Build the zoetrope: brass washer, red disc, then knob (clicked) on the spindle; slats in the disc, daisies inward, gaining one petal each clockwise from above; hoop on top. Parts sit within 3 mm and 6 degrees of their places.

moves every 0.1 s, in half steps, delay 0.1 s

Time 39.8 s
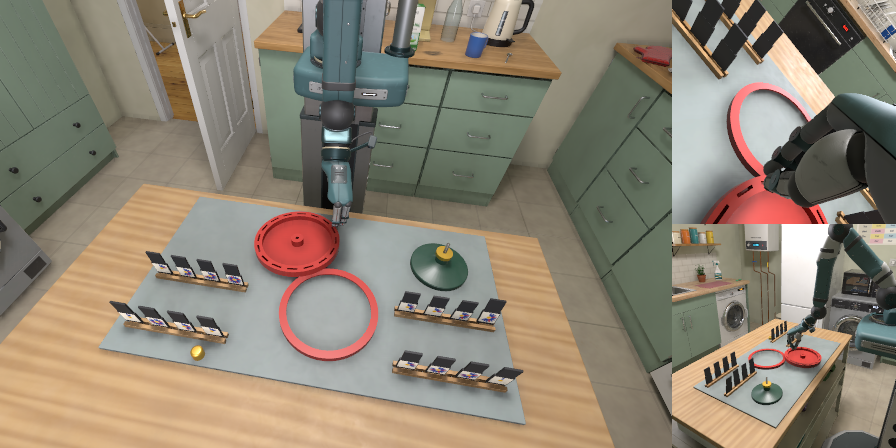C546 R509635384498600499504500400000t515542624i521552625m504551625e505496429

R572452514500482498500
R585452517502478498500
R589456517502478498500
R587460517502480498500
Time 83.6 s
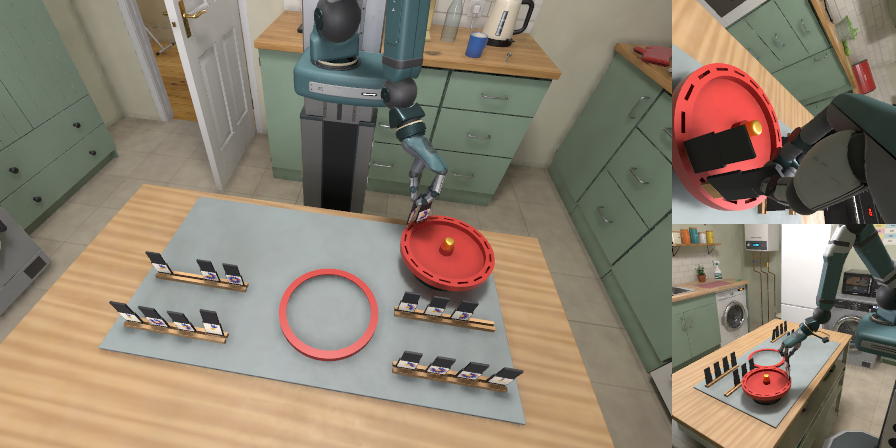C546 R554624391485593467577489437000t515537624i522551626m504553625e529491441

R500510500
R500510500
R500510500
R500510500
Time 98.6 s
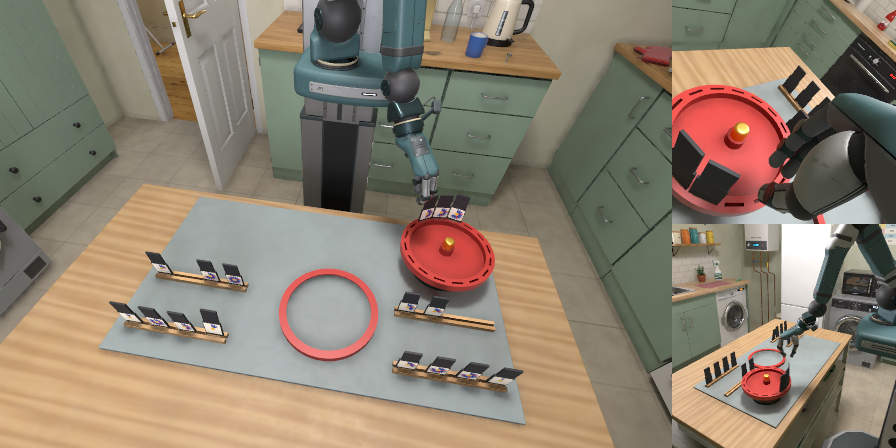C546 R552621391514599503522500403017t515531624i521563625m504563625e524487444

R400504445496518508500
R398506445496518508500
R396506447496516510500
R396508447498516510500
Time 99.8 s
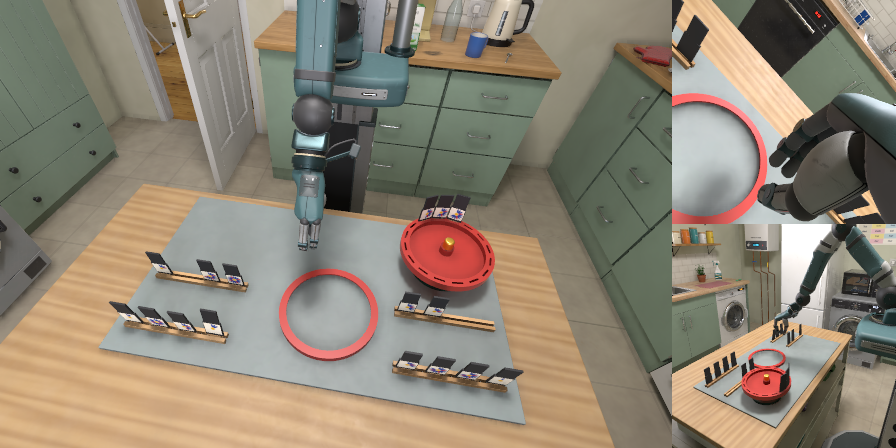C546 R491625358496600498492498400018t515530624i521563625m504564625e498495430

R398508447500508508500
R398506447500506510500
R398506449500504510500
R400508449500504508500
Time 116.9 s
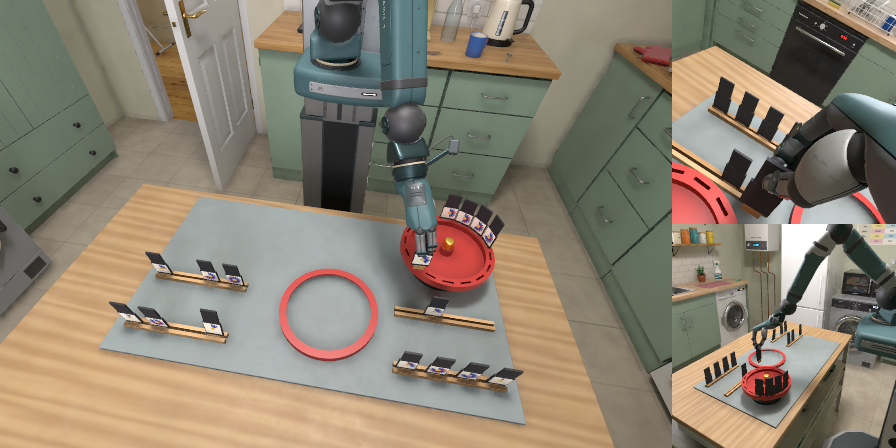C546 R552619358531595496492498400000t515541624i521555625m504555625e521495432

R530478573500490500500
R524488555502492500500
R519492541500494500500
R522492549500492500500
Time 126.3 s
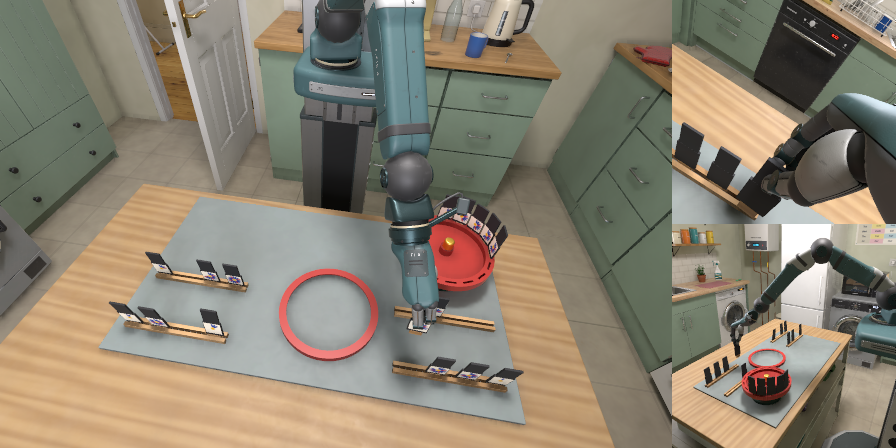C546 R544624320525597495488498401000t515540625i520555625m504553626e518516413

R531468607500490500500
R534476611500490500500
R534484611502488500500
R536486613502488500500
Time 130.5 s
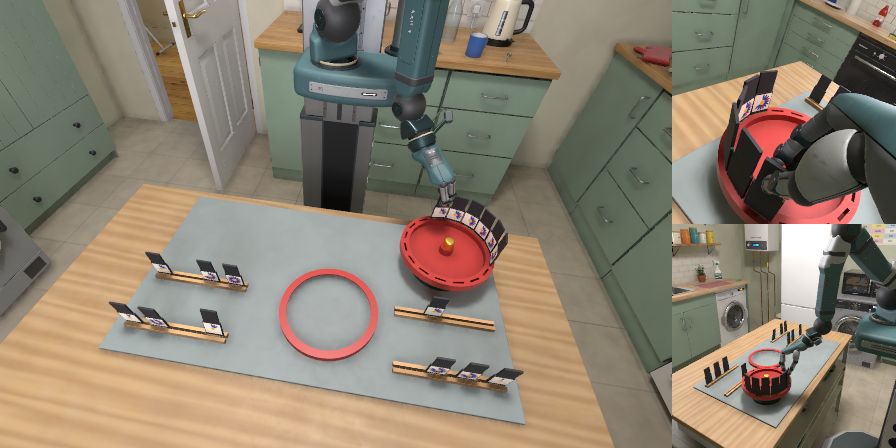C546 R574630399539592501515495401000t515540625i521555626m504553626e538498437

R520502497505514482500
R518502497505512484500
R514500498504508488500
R508500498502506492500t499509497i500494498m500498499
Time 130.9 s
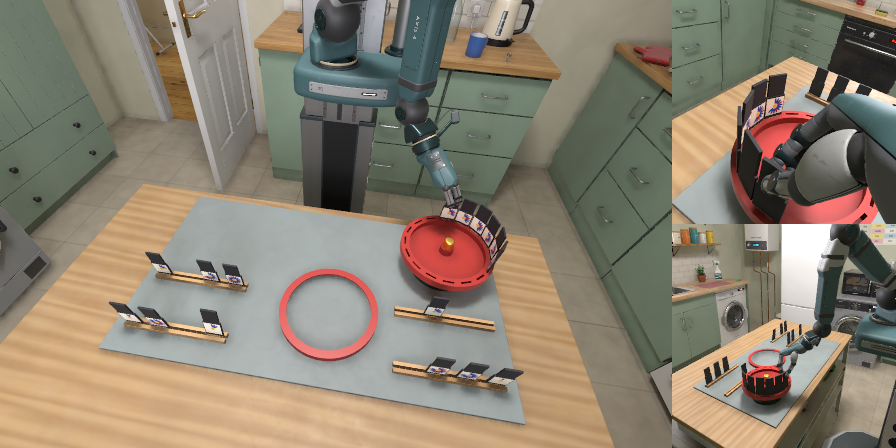C546 R579630398551586501504499400000t515540625i521556626m504552626e541500436

R504500500t500503499i500498499m500499500
Rt500499500i500501500m500501500
Rt500497500i500503500m500504500
Rt500495500i500505500m500506500
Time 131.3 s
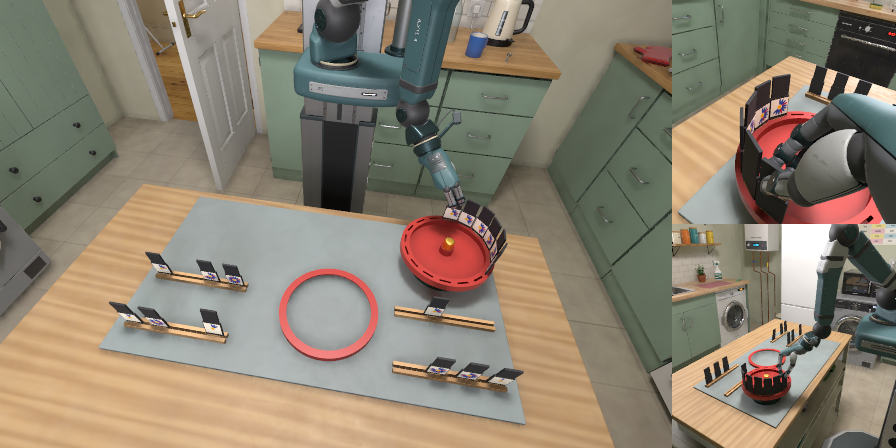C546 R580630398554584500501500400001t516538625i521556626m504552626e541501436

Rt499489499i500511499m500512500
Rt500491499i500508500
Rt500495500i500504500m500506500
Rt500499500i500499500
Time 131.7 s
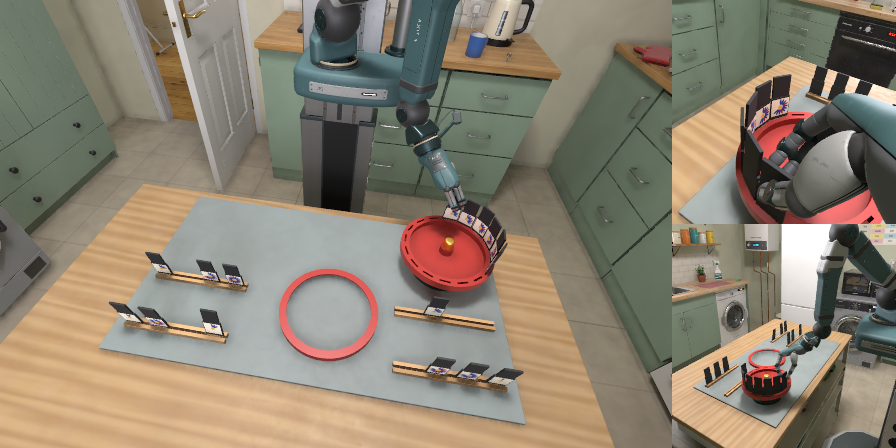C546 R580630398554584500501500400019t515530625i521565625m504563626e541501436

hold
hold
hold
R500482500
R498466498
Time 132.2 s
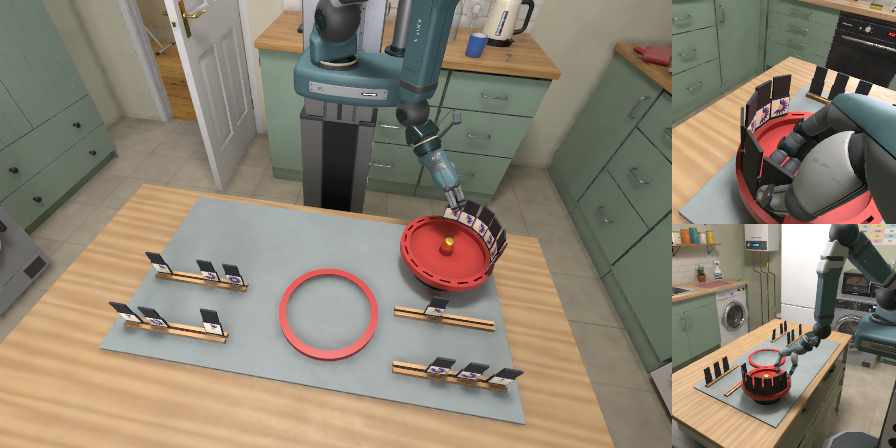C546 R580630398554584500501500400021t515529625i521565625m504565626e541501436

R496460490500502502500
R491466476500504502500t500502500m500499500
R484480448500506504500t500501500i500499500
R475492421500510508500
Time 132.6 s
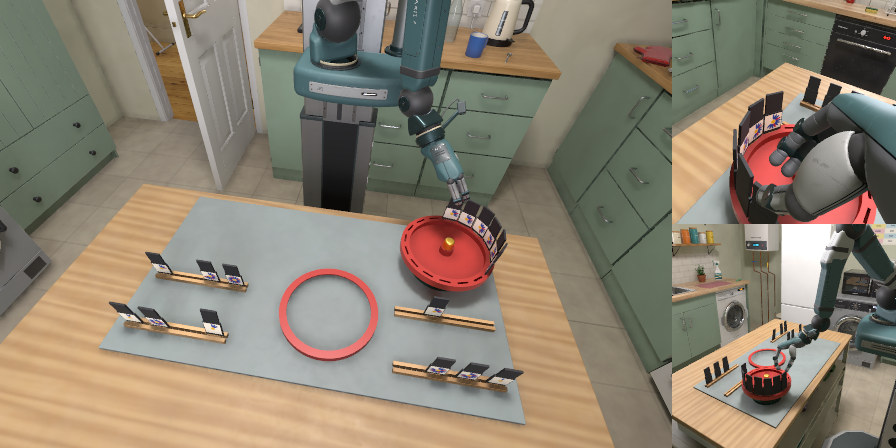C546 R579623394553585499499500400020t515530625i521564625m504564626e537495440

R469502405500510510500
R465508401500510508500
R467510413500510506500
R474510433500506506500
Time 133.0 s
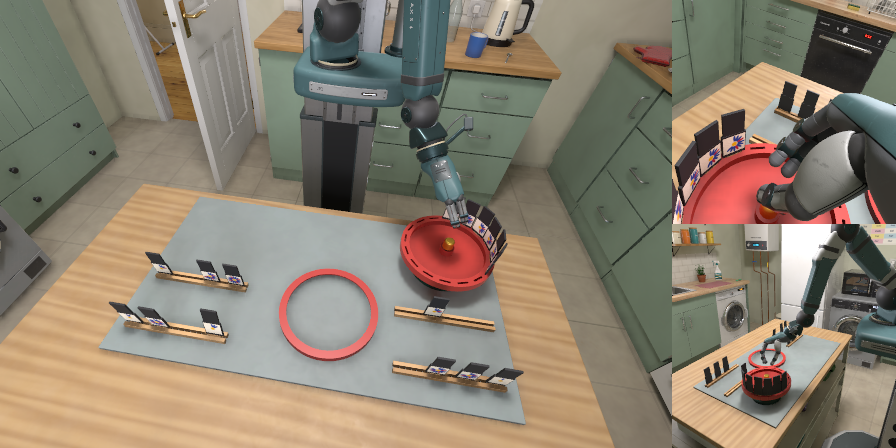C546 R573623375548588496492500400019t515530625i521564625m504564626e532496435

R480506451498504504500
R483506461498504504500
R478508449500504504500
R474512429500506506500
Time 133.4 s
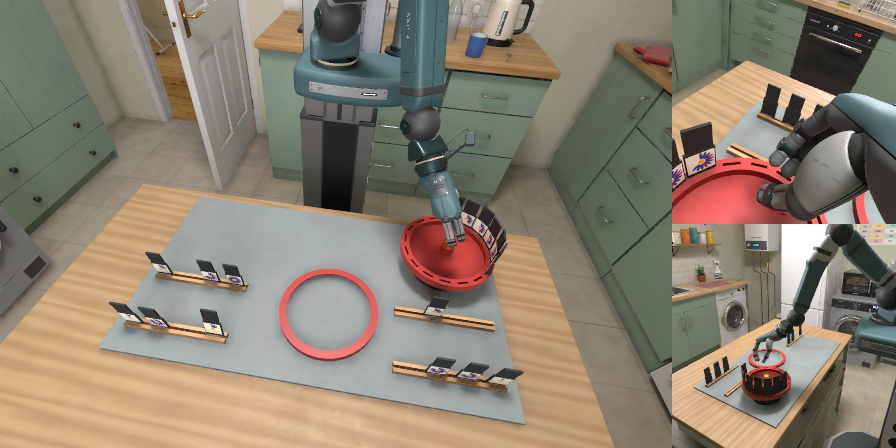C546 R569625365545589495489500401019t515530625i521564625m504564626e530500430

R467520411500506508500
R467524403500506508500
R467528407500504508500
R472532423500504506500
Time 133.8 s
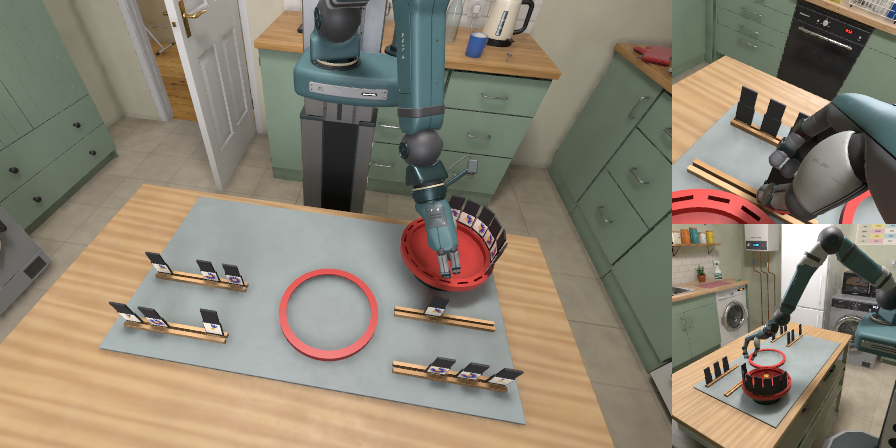C546 R563630346540591494485500401019t515530625i521564625m504564626e528507423

R481534455500502504500
R489530480
R494518494
hold
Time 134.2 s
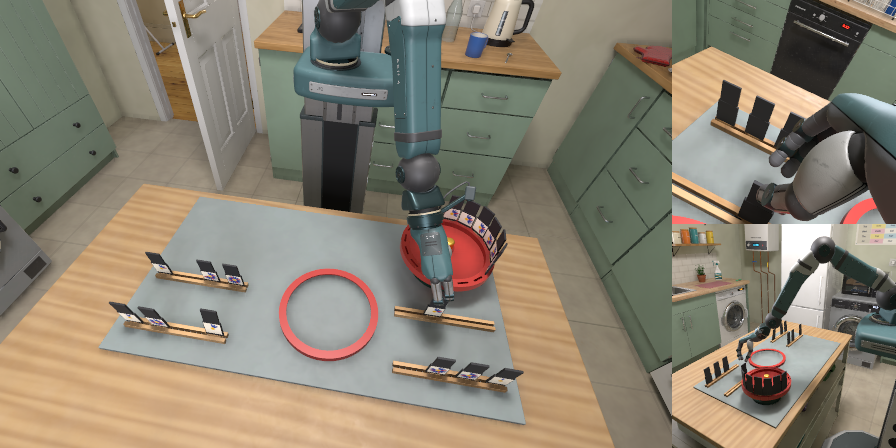C546 R560636337538592494484500401019t515530625i521564625m504564626e527515416

hold
hold
R502510500
R504522498500498500500
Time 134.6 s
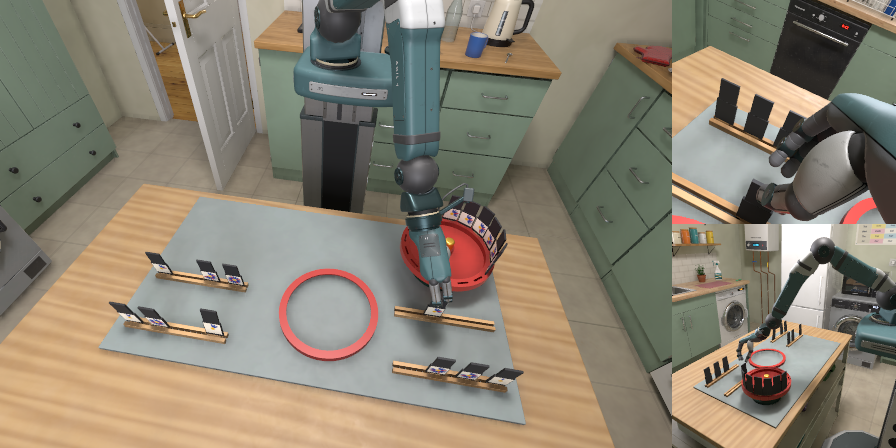C546 R559637337538592494484500401019t515530625i521564625m504564626e526516416

R504532498
R502536500t500506500i500495500m500494500
R500532500500500500500
R498526500i500495500m500494500
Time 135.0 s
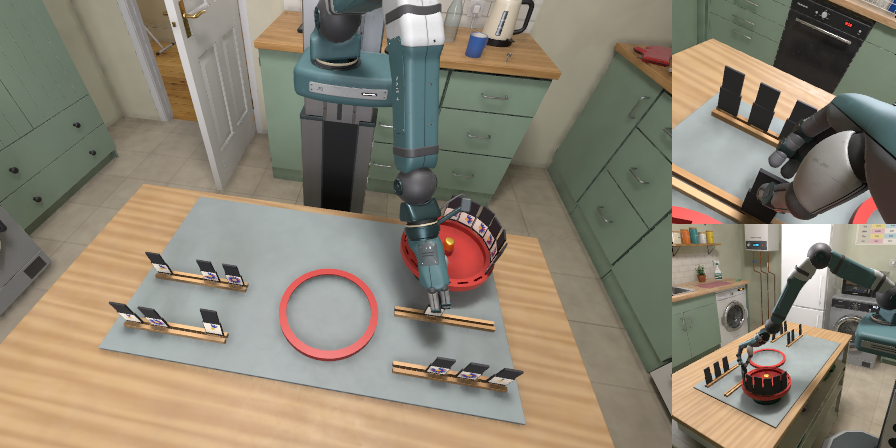C546 R560644337537593494484500401014t515532625i521562625m504561626e527520413

Rt500505500i500495500m500494500
R500504500t500505500i500495500m500494500
Rt500505500i500495500m500494500
R500498502i500494500m500498500
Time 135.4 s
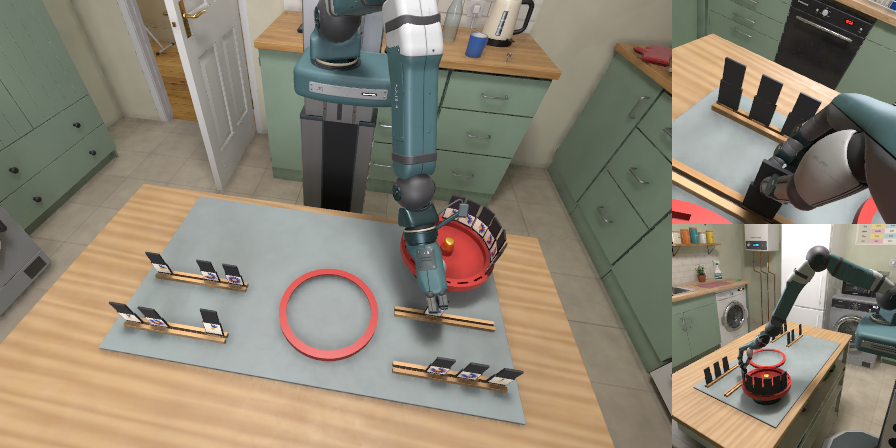C546 R560646337537593494484500401002t515538625i521556626m504554626e528523412

R500484500t500504498i500498499m500498498
R500464500t500508497i500496498m500497498
R500438506t501513495i499495496m501496497
R500418514500498500500t501512496
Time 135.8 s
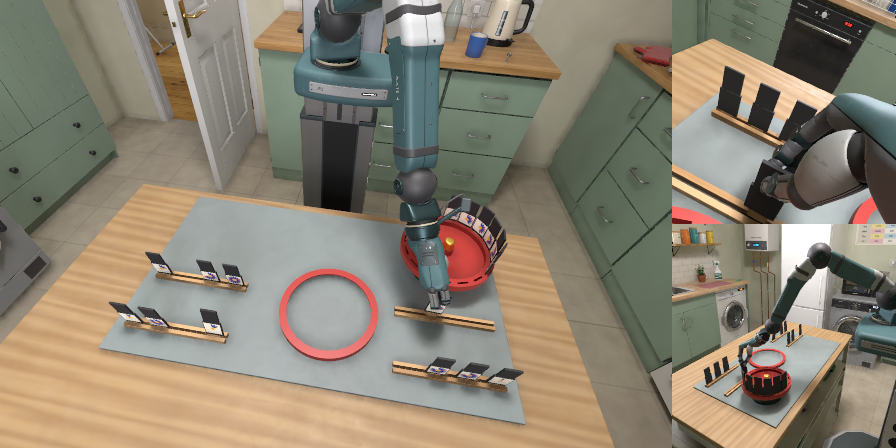C546 R560639337538592494484500401000t515539624i521554625m504553626e527517415

R505410532i499494497m501496498
R508412550500496500500i500493498
R510424570500494500500
R513438584500492500500
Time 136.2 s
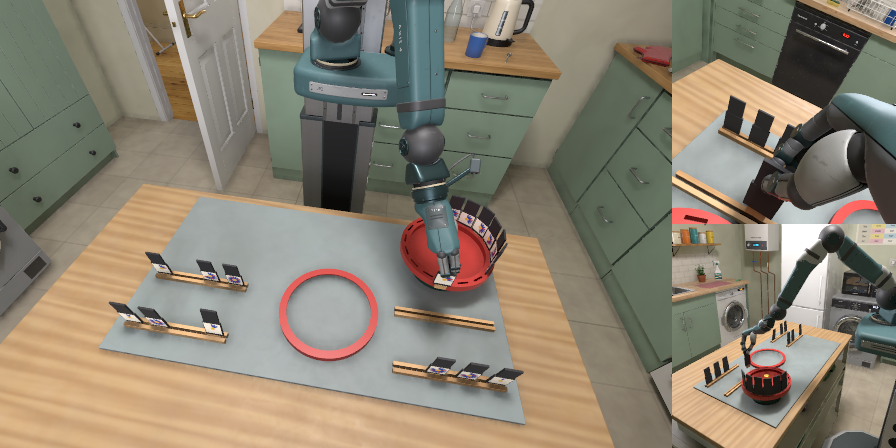C546 R561623345538592494486499401000t516540624i521554625m505553625e526505423

R515456592500490500500
R517472590498490500500
R514484574500492500500
R512492554500494500500
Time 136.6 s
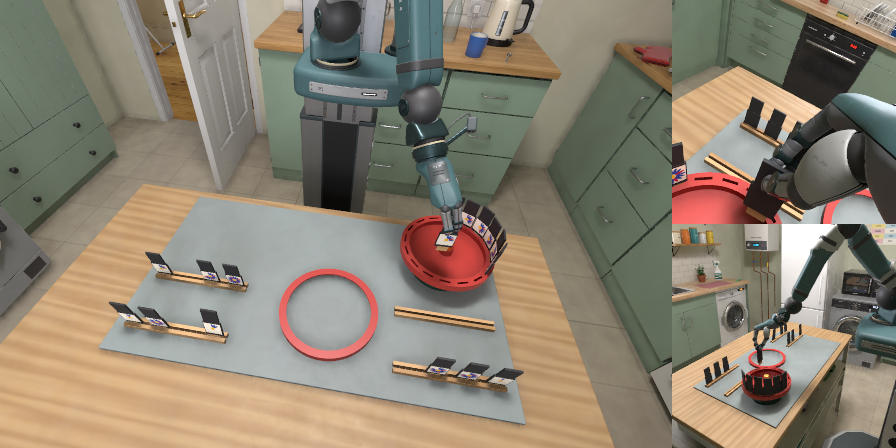C546 R563614363538592495493498400000t516539624i521554625m505553625e525493436

R509496542500494500500
R509496544500494500500
R512494560500492500500
R513494580500490500500
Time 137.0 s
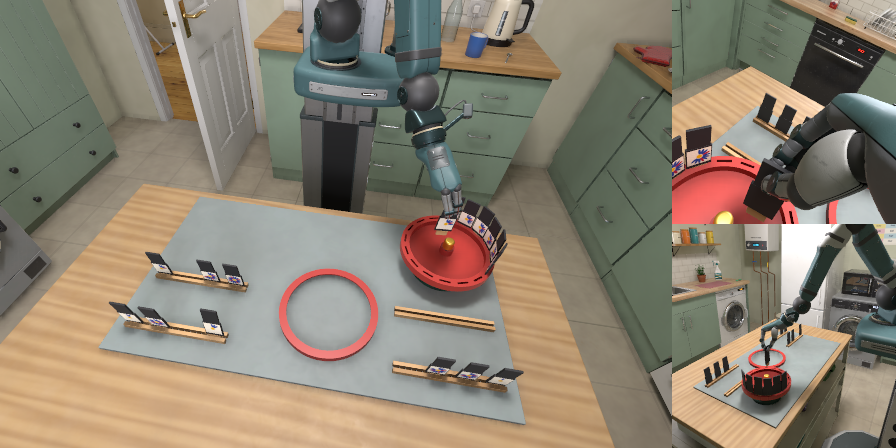C546 R565613373538592496497497400000t516539624i521554625m505553625e525489441

R515496596500486500500
R517500600498486498500
R515508588500486498500
R512518570500488500500
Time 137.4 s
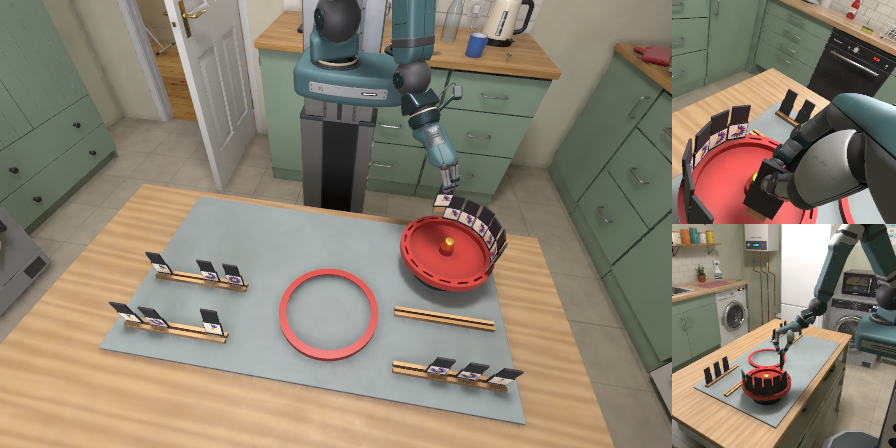C546 R568613394539592499508496400000t516539624i521554625m505553625e526485450

R509534542
R507546518
R504546504
R502536500500500500500
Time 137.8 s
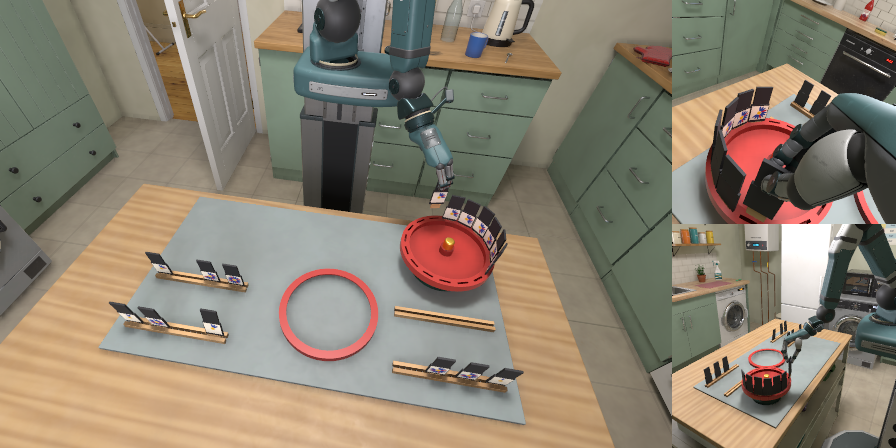C546 R569621400539592501511496401000t516539624i521554625m505553625e531489444

R502520502
hold
R500502500500500500500
hold
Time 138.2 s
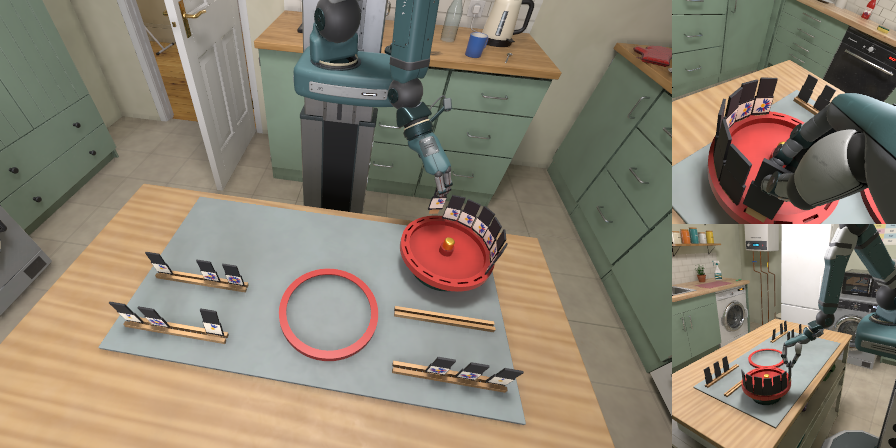C546 R569624400539592501511496401000t516539624i521554625m505553625e533491442

hold
R502504498496498500500
R506510494494496500500
R506514496494496500500
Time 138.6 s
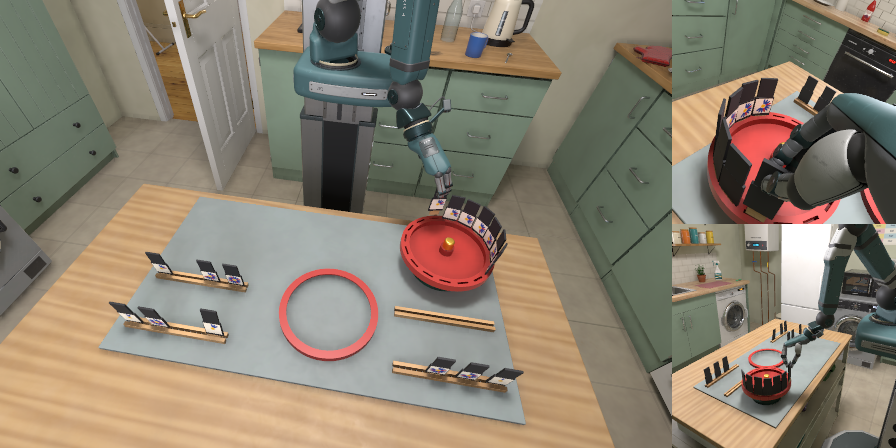C546 R570625399539592499513494401000t516539624i521554625m505553625e534493441

R502512498
R500510500
R500510500
R500512500
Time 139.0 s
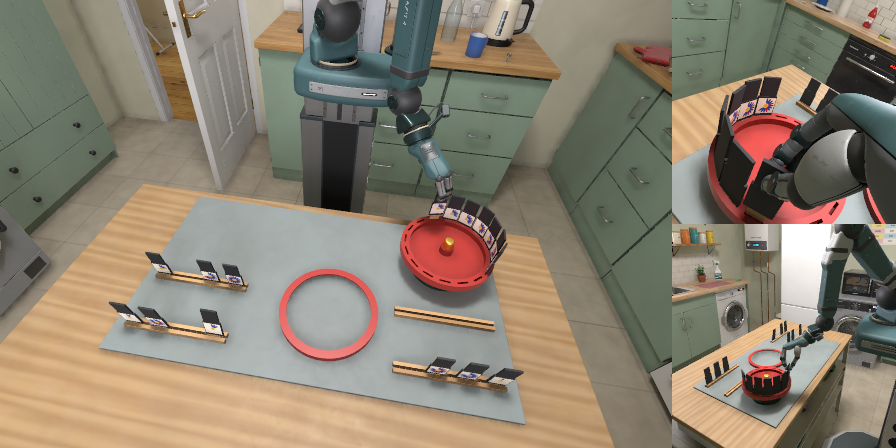C546 R570627399539592498514492401000t516539624i521554625m505553625e535495439

R500510500
hold
hold
hold
R498508500
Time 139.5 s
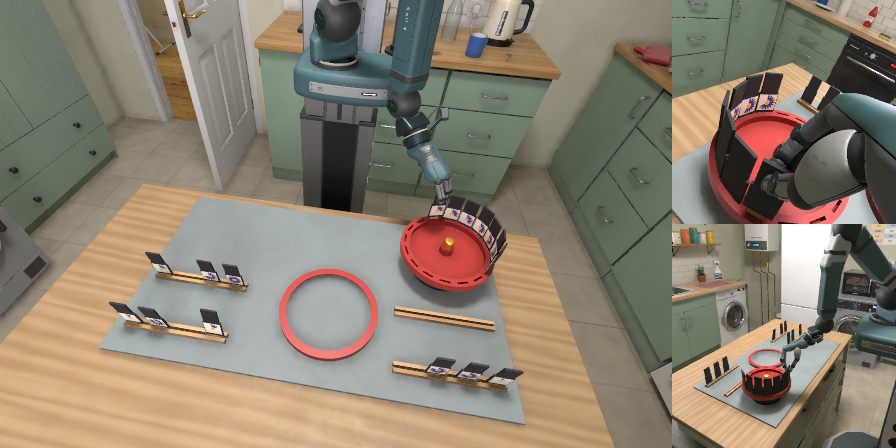C546 R570629399539592498514492401000t516539624i521554625m505553625e536496437

R498512500500500502500
R496510498500498506500
R494502498500496508500
R488500498500492512500
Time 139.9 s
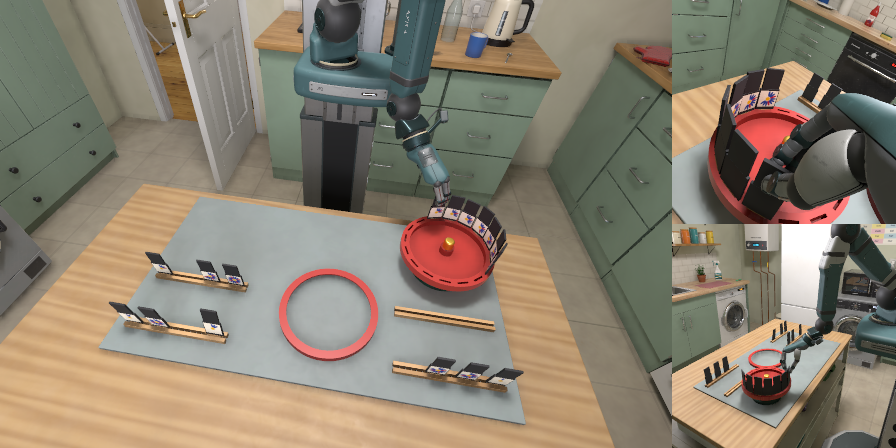C546 R570631399537593499515493401000t516539624i521554625m505554625e536497436

R484500497501490516500
R482498493501488518500
R480498491501486520500
R478498489499484522500
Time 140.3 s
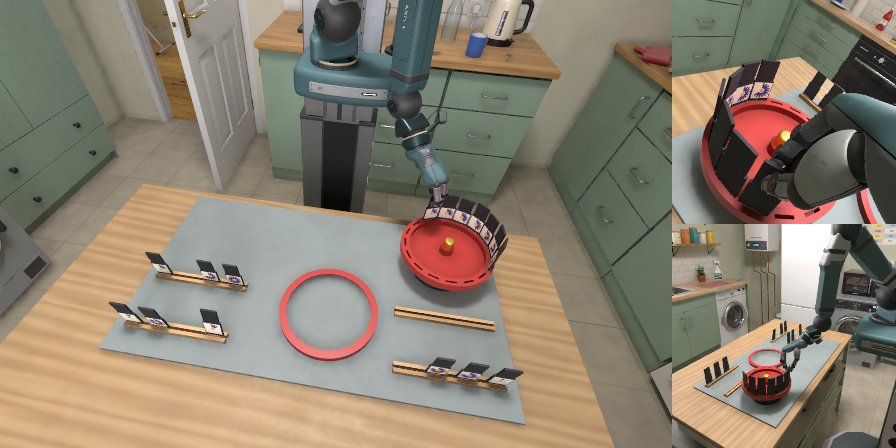C546 R566630398526597502523496403000t515539624i521554625m505554626e534495438

R478500487499484522500t502511497m500494498
R480500489499486518500
R484500491498488514500
R488500492498492510500
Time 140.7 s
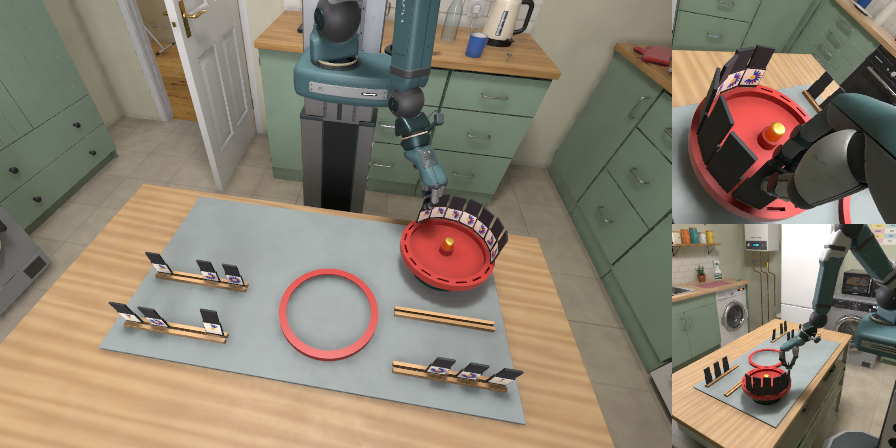C546 R562631396513599503533499406000t515539625i521553625m505555627e532494438

R492500494500496506500t502508497i500497499m500495497
R494500496500498504500t501503499i500499500m500498499
Rt500499500i500501500m500501500
Rt500497500i500503500m500503500
